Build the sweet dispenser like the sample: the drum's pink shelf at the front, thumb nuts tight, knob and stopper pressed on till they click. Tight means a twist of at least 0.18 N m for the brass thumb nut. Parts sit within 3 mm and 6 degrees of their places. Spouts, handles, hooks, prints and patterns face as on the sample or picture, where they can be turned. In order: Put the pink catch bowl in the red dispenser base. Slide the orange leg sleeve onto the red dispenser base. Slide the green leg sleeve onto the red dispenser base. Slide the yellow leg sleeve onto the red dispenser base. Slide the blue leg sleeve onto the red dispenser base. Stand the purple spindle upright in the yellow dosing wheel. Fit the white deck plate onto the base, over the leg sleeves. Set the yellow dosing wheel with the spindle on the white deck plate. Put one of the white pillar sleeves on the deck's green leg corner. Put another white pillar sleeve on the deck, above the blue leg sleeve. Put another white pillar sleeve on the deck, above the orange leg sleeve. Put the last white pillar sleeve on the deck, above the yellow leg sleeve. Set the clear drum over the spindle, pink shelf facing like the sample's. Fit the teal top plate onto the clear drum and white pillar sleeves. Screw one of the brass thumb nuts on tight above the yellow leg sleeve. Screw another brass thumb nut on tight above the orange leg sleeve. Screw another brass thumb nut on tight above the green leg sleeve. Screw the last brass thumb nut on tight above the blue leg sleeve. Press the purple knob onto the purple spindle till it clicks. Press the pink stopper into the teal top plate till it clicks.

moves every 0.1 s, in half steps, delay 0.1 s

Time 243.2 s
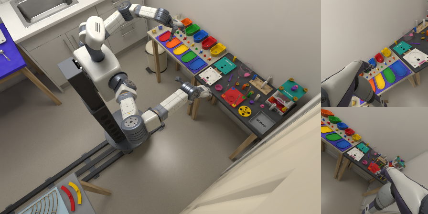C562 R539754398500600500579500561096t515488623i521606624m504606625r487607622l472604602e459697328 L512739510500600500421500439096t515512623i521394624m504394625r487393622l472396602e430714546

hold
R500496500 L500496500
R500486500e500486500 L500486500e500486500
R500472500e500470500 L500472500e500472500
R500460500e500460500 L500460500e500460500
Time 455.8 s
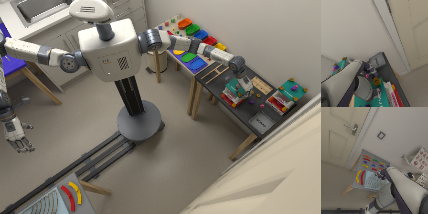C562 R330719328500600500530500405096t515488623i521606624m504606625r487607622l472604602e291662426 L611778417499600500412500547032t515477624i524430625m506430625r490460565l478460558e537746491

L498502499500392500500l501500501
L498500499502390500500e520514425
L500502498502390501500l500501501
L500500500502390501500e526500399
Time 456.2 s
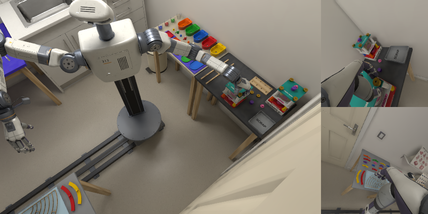C562 R330719328500600500530500405096t515488623i521606624m504606625r487607622l472604602e291662426 L610778417500600499402500478032t515477624i523430625m506430625r490460566l479460559e540751476

L498500500502402501500t500496500i500505500m500505500
L498498500502424501500
L498500499502454501500t500496500i500505500m500505500
Lt500496500i500505500m500505500
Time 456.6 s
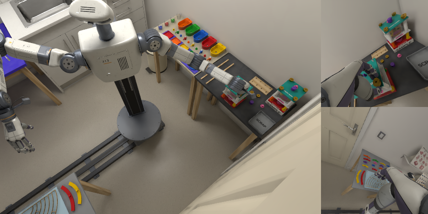C562 R330719327500600500530500405096t515488623i521606624m504606625r487607622l472604602e291662426 L610778417500600499435500424024t515473624i523434625m506434625r490460566l478461560e542750459

L500500502500510502500i500505500m500505500
L500500502500536502500t500499500i500501500m500501500
L500502502500564502500t500496499i500502499m500501499l501500499
L500502502500588500500t499491497i500504498m500502498r500500497l501499498e491492595
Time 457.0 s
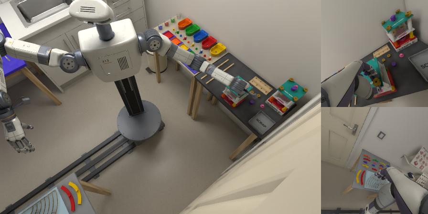C562 R330719328500600500530500405096t515488623i521606624m504606625r487607622l472604602e291662426 L610778417500600500425500434021t516472625i524436626m506437626r490460566l478461560e542751466

L500500502498604500500t500488497i499506498m500505498l501500497
L500498500498610500500r500500497l501500497
L502498500498610500500r500500497l501500497
L502498500498612500500r500500497
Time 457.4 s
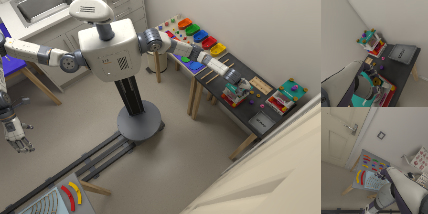C562 R330719328500600500530500405096t515488623i521606624m504606625r487607622l472604602e291662426 L610778417499600500400499504018t516470624i524436625m506438625r490460563l479461556e539747486

L502498500498610499500i499507498r500500497l500500498
L502498500498602499500r500500497l500500498
L502498500498596500500
L502500500498594500500r500499498l500499498
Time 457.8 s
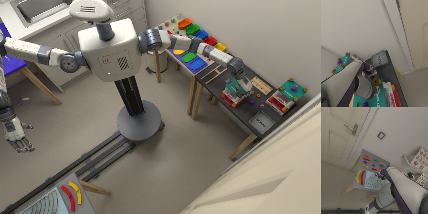C562 R330719328500600500530500405096t515488623i521606624m504606625r487607622l472604602e291662426 L611778417499600501432499574018t516470624i523436625m506438625r491460559l479461554e540740494

L502500500498594500500
L500500498498600500500
L500500498498602500500t499490497r499499499l500499499
L501500498498588500500
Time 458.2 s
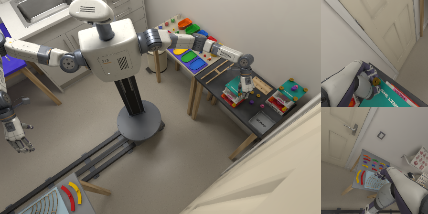C562 R330719328500600500530500405096t515488623i521606624m504606625r487607622l472604602e291662426 L611779417499600501507500600018t516471624i523437625m506438625r490459557l479460552e549732484

L500498500498568500500
L500498500500540500500r500499499l500499499
Lt500492498i500505499m500502499
Lt500493498i500504499r500499499
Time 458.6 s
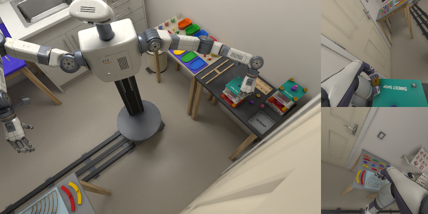C562 R330719327500600500530500405096t515488623i521606624m504606625r487607622l472604602e291662426 L611778416499600500539500592018t515471624i524437625m506438625r490458556l478458551e553728475

L500498500500500498500
hold
L500498500500500500500
hold
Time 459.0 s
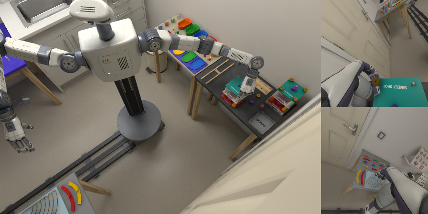C562 R330719328500600500530500405096t515488623i521606624m504606625r487607622l472604602e291662426 L611778416500600500539500592018t516471624i524437625m507438625r490458556l478458551e553728475

Lt500494499i499504499m500502500
L500498500500498500500t500498500i500502500m500501500
L500498500500494500500t500501500i500499500m500499500
L500500500500476500500t500503500i500497500m500497500
L500500500500456500500t500504500i500495500m500495500
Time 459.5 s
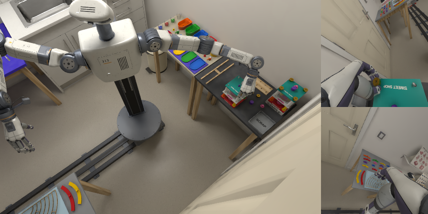C562 R330719328500600500530500405096t515488623i521606624m504606625r487607622l472604602e291662426 L611778416500600500535500594021t515472624i524436626m507437625r490458556l478458551e552729478

L499502502502432500500t500505500i500494500m500494500r500500503l500501503
L499502502500410500500t500503500m500495500r500501504
L499500502500402500500r500503504l501502506e452542562
L500498502500402500500r500501505l500501503
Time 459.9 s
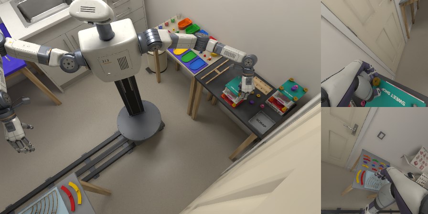C562 R330719328500600500530500405096t515488623i521606624m504606625r487607622l472604602e291662426 L611779417499600501472499596032t515477624i524430626m507430625r490459560l478460554e544736491

L500498500500404500500l500500503e468530527
L500500498500404500500r500500504l500500502
L500502500500404500500r500500502
L500502500500398500500r500500502l500500501
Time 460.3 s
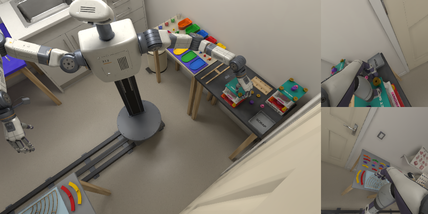C562 R330719328500600500530500405096t515488623i521606624m504606625r487607622l472604602e291662426 L611778417499600500421499561032t515477624i524429626m507430625r490460564l478460558e539741494

L500500500500394500500l500500501
L500500498502390500500r500500501
L500500498502390500500
L500500500502388500500l501501501
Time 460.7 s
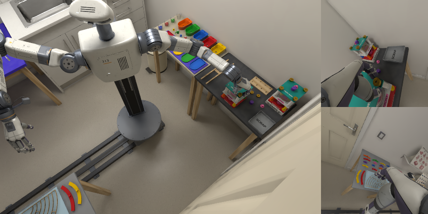C562 R330719328500600500530500405096t515488623i521606624m504606625r487607622l472604602e291662426 L610778417500600499401499486032t515477624i524429626m507430625r490460566l478460559e542746481

L498502500502396501500t500495500i500506500m500505500
L498500500502416501500
L498500500502442501500i500506500m500505500
L498500500502470501500t500496500i500506500m500505500
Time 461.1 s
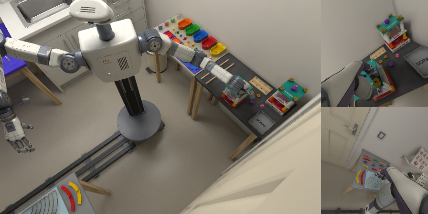C562 R330719327500600500530500405096t515488623i521606624m504606625r487607622l472604602e291662426 L610778417500600499432500427023t515473624i524435626m507434625r490460566l479461560e544748463

L500500500500498502500t500496500i500506500m500505500
L500500502500526502500t500501500i499501499m500505500
L500500502500552500500t500497499i499503499m500501499
L500502500500578500500t500491497i499505498m500502498r500500498l500500498
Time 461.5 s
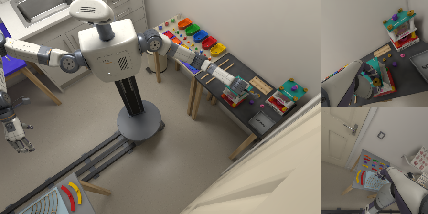C562 R330719328500600500530500405096t515488623i521606624m504606625r487607622l472604602e291662426 L610778417500600500428500430020t516473625i524437626m507438626r490460566l479461560e544748467

L500502500500600500500t500488497i499506498r500500497e489480604
L500500502498608500500m499504498l501500497
L500500502498612500500t499489497i499506498r500500497
L502500501500610500500r500500497l501499497
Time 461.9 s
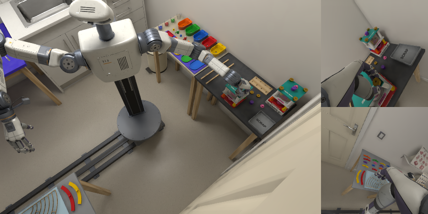C562 R330719328500600500530500405096t515488623i521606624m504606625r487607622l472604602e291662426 L610779417499600500400499497018t516471624i524437625m506437625r490460563l479461557e541744488

L502500501500606500500r500500497
L502500501498600500500r500500497l500500498
L502500501498596500500r500499497l500500498
L502500501498592500500
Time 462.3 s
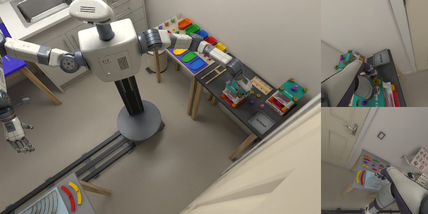C562 R330719328500600500530500405096t515488623i521606624m504606625r487607622l472604602e291662426 L610779417499600501432499574018t516470624i524437625m506437625r490460559l479460554e540738496

L502500500498592500500
L502500500498592500500r499499498l500499499
L502500500499596502500
L502500500499596502500
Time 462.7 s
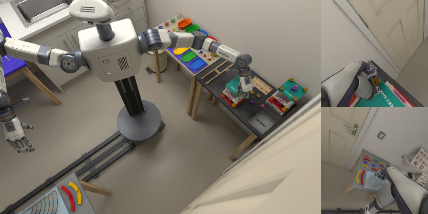C562 R330719328500600500530500405096t515488623i521606624m504606625r487607622l472604602e291662426 L611779417500600501486499599018t516471624i524438625m506437625r490458557l479460552e547732488

L502500500498580500500t499490498r500499499l500499499
L502498500498558499500
L502498500500530500500
L502500500500510500500
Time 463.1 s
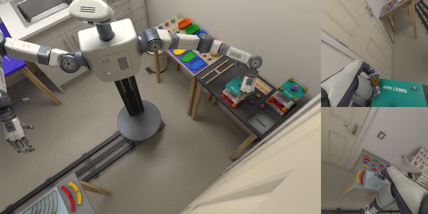C562 R330719328500600500530500405096t515488623i521606624m504606625r487607622l472604602e291662426 L611778417500600500538501593018t516471624i524438625m506437625r490458556l478458551e553727476

hold
hold
L502500500502496500500t499493498i499505499m500503499
L502500500502490500500t500498500i500501500m500501500
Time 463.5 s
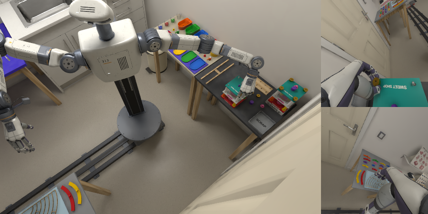C562 R330719328500600500530500405096t515488623i521606624m504606625r487607622l472604602e291662426 L611779417500600500539500592018t516471624i524437625m506437625r490458556l478458551e553727476

L502500500500472500500t500501500i500499500m500499500
L502502500500450500500t500503500i500497500m500497500
L500502502500430500500t500505500i500494500m500494500
L501500504500414500500t500506499i499493499m500494500r500502503l500500503
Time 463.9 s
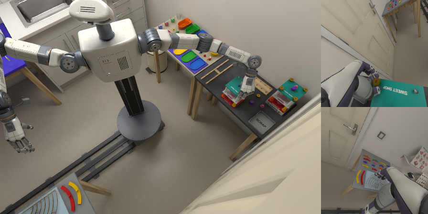C562 R330719328500600500530500405096t515488623i521606624m504606625r487607622l472604602e291662426 L611779416500600501513500599023t515473624i525435626m506435625r490458556l478458551e549730486

L501498504500408500500t500503500i499496500r500502506l500501504
L498498500500406500500l501502506e461532543
L498500500500408500500r500500502
L500500500500408500500r500500502l500500502
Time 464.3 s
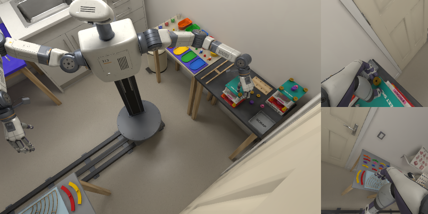C562 R330719328500600500530500405096t515488623i521606624m504606625r487607622l472604602e291662426 L611778417499600500441499581032t515477624i524430626m506430625r490460562l479460557e542735496

L500500500500408500500r500500502l500500502
L498502500500404500500
L498502500500398500500r500500502l501501502
L500500500502394500500r500500502
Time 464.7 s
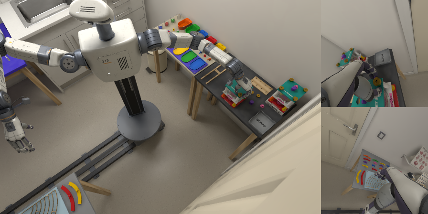C562 R330719328500600500530500405096t515488623i521606624m504606625r487607622l472604602e291662426 L610779417499600499403499523032t515477624i524430626m506430625r490460564l478461559e541739493

L500500498502390500500r500500502
L500500500502390500500
L500500500502392501500t500496500i500505500m501503501
L500500500502410501500t500495500i500506500m501504501
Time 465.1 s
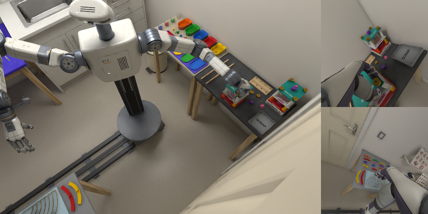C562 R330719328500600500530500405096t515488623i521606624m504606625r487607622l472604602e291662426 L610778417500600499412500453032t515477624i524430626m506430625r490460566l479461560e546743474

L498500499502432501500t500495500i500506500m500505500
L498500500502462501500t499495500i500506500m500506500
L498500500500490502500t500495500i500506500m500506500
L499500502500520502500t500500499i500501500m500506500
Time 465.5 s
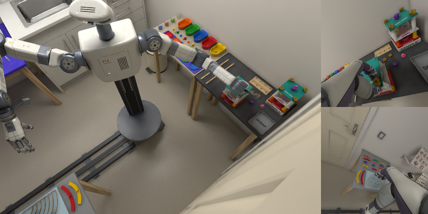C562 R330719327500600500530500405096t515488623i521606624m504606625r487607622l472604602e291662426 L610778417500600500438500421020t515472625i524437626m506437626r490460566l479461560e546744464

L500502502500544500500t500498499i500504499m500501499
L502502501500570500500t500493498i499506498m500502498r500500499l500500499
L502500501500594500500t500489498i499507498m500502499r500500497l500500497
L500500500498608500500t501488498l501500497
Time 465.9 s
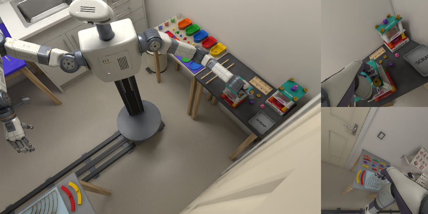C562 R330719328500600500530500405096t515488623i521606624m504606625r487607622l472604602e291662426 L610779417499600500408500461018t515472624i524438626m506439625r490460565l479461559e545742479

L500500500498610500500t501488497i499507498m500503499r500500497
L502500500498608500500t501488497i498509497m500504498r500500497l501499497
L502500500498606500500e486476557
L502500500498600500500r500500497l500500498e497462546
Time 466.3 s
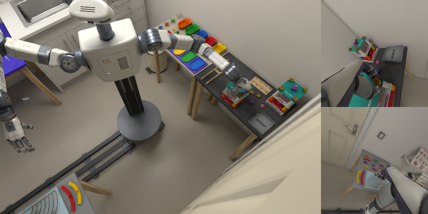C562 R330719328500600500530500405096t515488623i521606624m504606625r487607622l472604602e291662426 L611779417499600500404499530017t515470624i524437626m507439625r490460561l479460555e541737495

L502500500498594499500i499510497r500499497l500500498
L502500500498588500500l500500498
L502500500498588500500
L502500500498588500500r500499498l500499498
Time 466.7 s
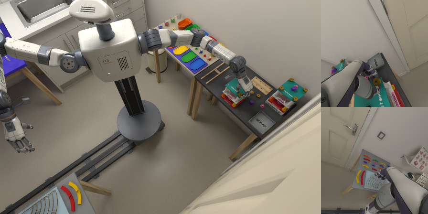C562 R330719328500600500530500405096t515488623i521606624m504606625r487607622l472604602e291662426 L611779417499600501446499584017t515470624i525437626m507439625r490459558l479460553e544731496

L500502500500588500500
L500502498500588500500
L500500498498582500500r499499499l500499499
L500500500498572500500
